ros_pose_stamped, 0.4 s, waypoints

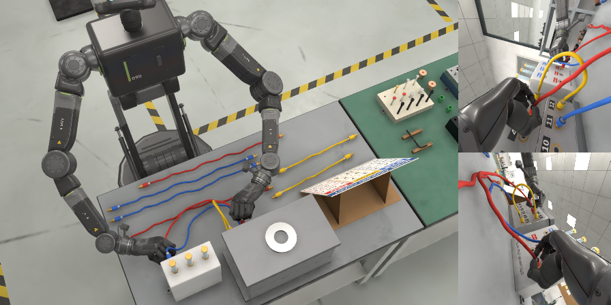R 651 -160 60, 70 41 -58, -1 82 57, 0, tips 17 35 107, 19 56 109, 6 43 74, -10 40 66, -21 39 60. L 648 100 130, 71 -40 -58, -1 82 -57, 0, tips 18 -35 106, 19 -55 108, 6 -43 74, -10 -40 66, -22 -39 60. Base. Camera 1213 -183 1745, -45 19 -87, 41 91 -1
right_pose: {position: {x: 0.6513, y: -0.1603, z: 0.0596}, orientation: {x: 0.108, y: 0.883, z: 0.279, w: 0.362}}
right_gripper: {position: 0.0000}
right_thumb: {thumb_x: 0.0173, thumb_y: 0.0350, thumb_z: 0.1068}
right_index: {index_x: 0.0186, index_y: 0.0563, index_z: 0.1085}
right_middle: {middle_x: 0.0060, middle_y: 0.0433, middle_z: 0.0744}
right_ring: {ring_x: -0.0098, ring_y: 0.0399, ring_z: 0.0661}
right_little: {little_x: -0.0210, little_y: 0.0387, little_z: 0.0598}
left_pose: {position: {x: 0.6480, y: 0.1004, z: 0.1299}, orientation: {x: -0.121, y: 0.880, z: -0.275, w: 0.368}}
left_gripper: {position: 0.0000}
left_thumb: {thumb_x: 0.0180, thumb_y: -0.0351, thumb_z: 0.1065}
left_index: {index_x: 0.0191, index_y: -0.0550, index_z: 0.1081}
left_middle: {middle_x: 0.0062, middle_y: -0.0430, middle_z: 0.0740}
left_ring: {ring_x: -0.0103, ring_y: -0.0400, ring_z: 0.0659}
left_little: {little_x: -0.0215, little_y: -0.0389, little_z: 0.0598}
base: {forward: 0.0000, left: 0.0000, turn_left: 0.000}

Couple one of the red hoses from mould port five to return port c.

right_pose: {position: {x: 0.6638, y: -0.1616, z: 0.0630}, orientation: {x: 0.108, y: 0.883, z: 0.279, w: 0.362}}
right_gripper: {position: 0.0001}
right_thumb: {thumb_x: 0.0178, thumb_y: 0.0352, thumb_z: 0.1059}
right_index: {index_x: 0.0193, index_y: 0.0519, index_z: 0.1078}
right_middle: {middle_x: 0.0059, middle_y: 0.0435, middle_z: 0.0745}
right_ring: {ring_x: -0.0098, ring_y: 0.0399, ring_z: 0.0659}
right_little: {little_x: -0.0207, little_y: 0.0386, little_z: 0.0598}
left_pose: {position: {x: 0.6605, y: 0.1014, z: 0.1334}, orientation: {x: -0.121, y: 0.880, z: -0.276, w: 0.368}}
left_gripper: {position: 0.0003}
left_thumb: {thumb_x: 0.0181, thumb_y: -0.0364, thumb_z: 0.1056}
left_index: {index_x: 0.0198, index_y: -0.0508, index_z: 0.1073}
left_middle: {middle_x: 0.0061, middle_y: -0.0433, middle_z: 0.0736}
left_ring: {ring_x: -0.0104, ring_y: -0.0400, ring_z: 0.0660}
left_little: {little_x: -0.0216, little_y: -0.0393, little_z: 0.0593}
base: {forward: -0.0002, left: 0.0000, turn_left: 0.000}
